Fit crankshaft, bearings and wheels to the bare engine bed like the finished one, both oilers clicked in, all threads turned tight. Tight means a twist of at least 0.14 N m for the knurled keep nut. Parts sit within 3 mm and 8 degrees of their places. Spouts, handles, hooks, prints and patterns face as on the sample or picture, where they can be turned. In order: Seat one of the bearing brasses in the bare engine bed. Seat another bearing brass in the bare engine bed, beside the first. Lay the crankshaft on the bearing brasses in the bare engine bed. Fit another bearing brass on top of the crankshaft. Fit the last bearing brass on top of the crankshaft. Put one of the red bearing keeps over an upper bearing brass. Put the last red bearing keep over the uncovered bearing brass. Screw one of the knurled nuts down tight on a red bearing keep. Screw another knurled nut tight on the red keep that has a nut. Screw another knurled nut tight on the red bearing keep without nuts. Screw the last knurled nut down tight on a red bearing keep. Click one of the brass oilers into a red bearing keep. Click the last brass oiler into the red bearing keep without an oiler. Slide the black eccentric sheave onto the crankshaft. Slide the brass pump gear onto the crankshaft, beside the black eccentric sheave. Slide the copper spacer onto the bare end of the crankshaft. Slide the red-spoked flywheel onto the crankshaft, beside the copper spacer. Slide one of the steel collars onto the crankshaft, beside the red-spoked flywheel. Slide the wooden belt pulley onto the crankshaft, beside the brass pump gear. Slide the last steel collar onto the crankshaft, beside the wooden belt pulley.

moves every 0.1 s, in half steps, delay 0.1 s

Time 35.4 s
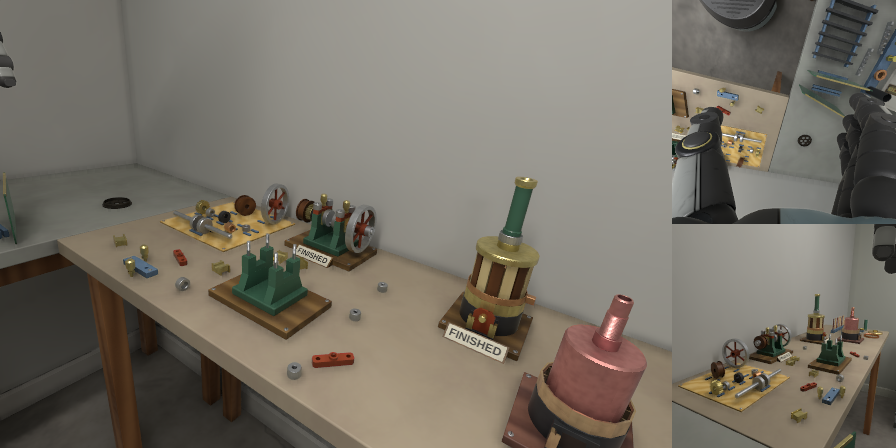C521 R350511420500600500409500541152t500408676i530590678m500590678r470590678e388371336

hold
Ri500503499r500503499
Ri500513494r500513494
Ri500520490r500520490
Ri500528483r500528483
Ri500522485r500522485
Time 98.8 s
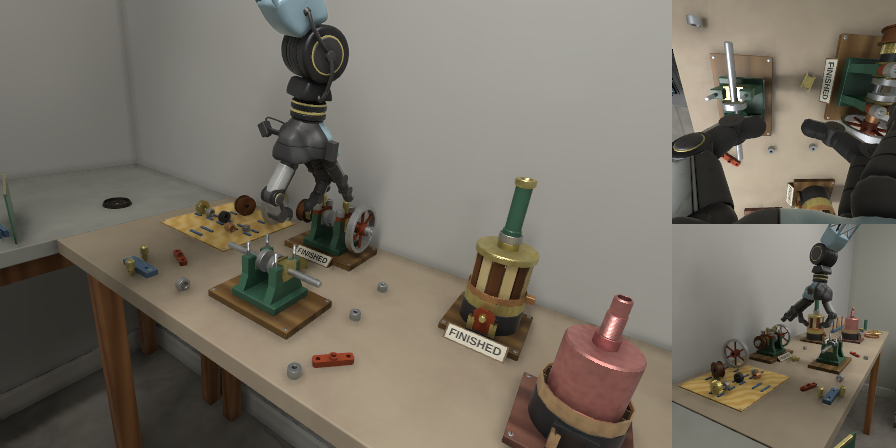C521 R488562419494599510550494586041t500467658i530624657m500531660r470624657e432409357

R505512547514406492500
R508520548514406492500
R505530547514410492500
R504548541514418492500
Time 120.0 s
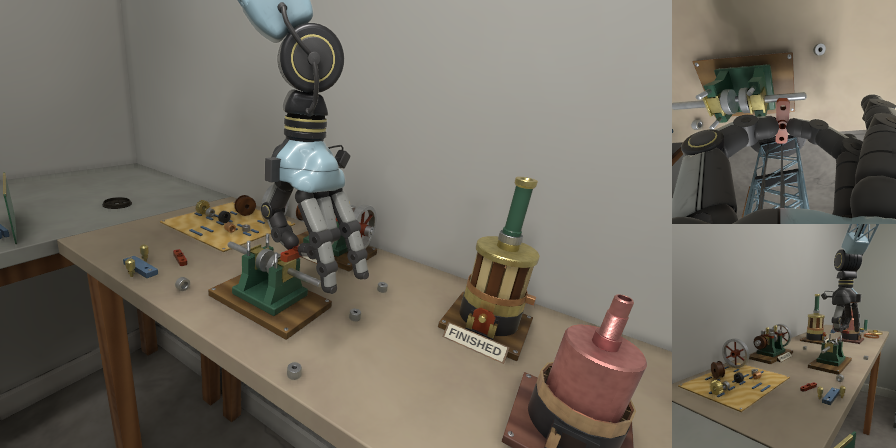C521 R491565387501600499575499434008t500482658i530602673m500513660r470595676e416411367

R478502535501484502500
R486506521500492500500i500497501
hold
Ri500497501
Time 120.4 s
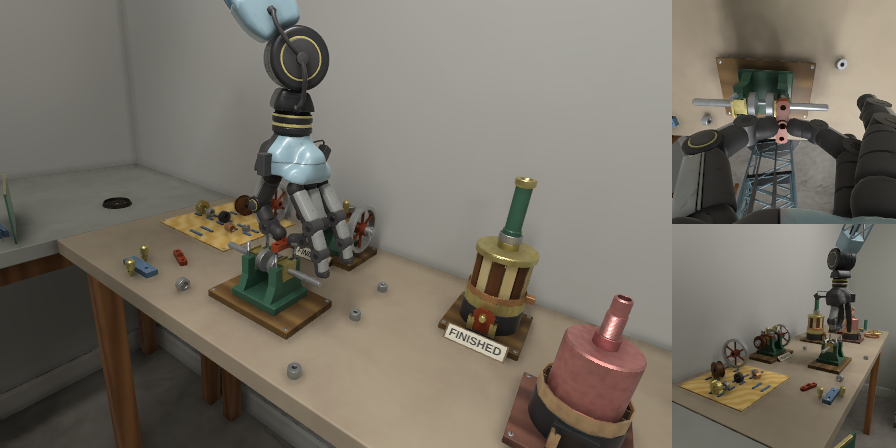C521 R486566394501600499582499443008t500482658i530598675m500513660r470595676e413411368

hold
hold
R500502500
R500506500497502499500
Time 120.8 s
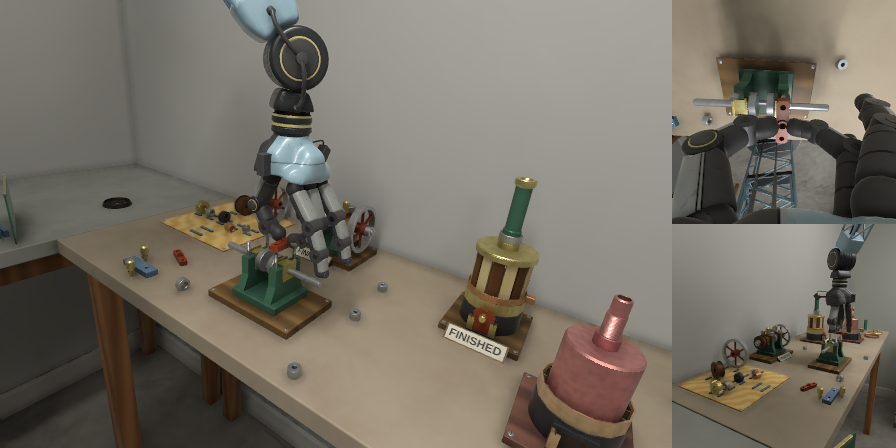C521 R486566394501600499582499442008t500482658i530596676m500513660r470595676e413411368

R501510502496502497500
R501512502
R499512498
R501510497
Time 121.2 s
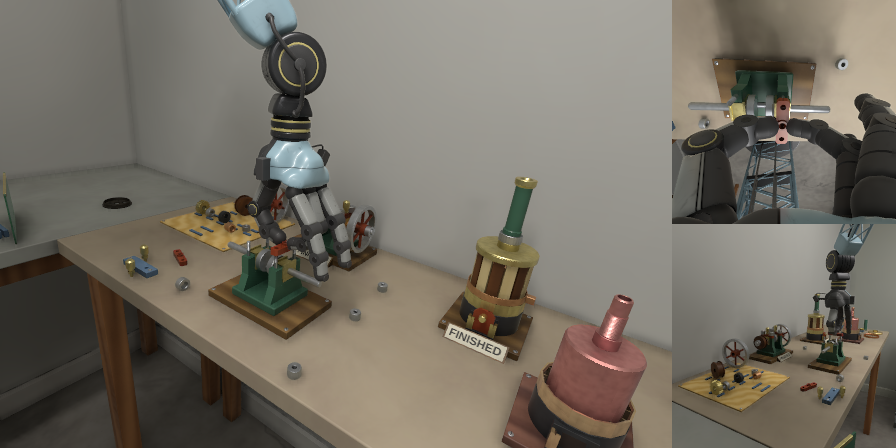C521 R486568394502600497581497442008t500482658i530596676m500513660r470595676e412412370

R500510500
R500510500
R500512500
R500510500
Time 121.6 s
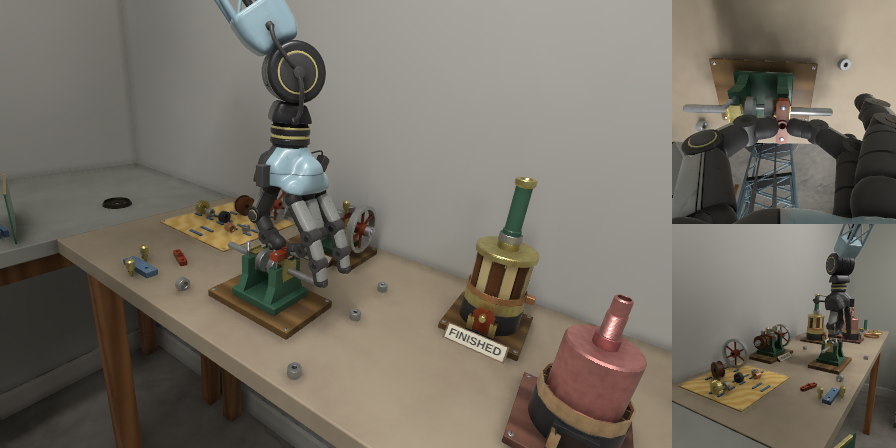C521 R486570394502600497581497442008t500482658i530596676m500513660r470595676e413414371

R500510500
R500508500
R500506500
R500506500
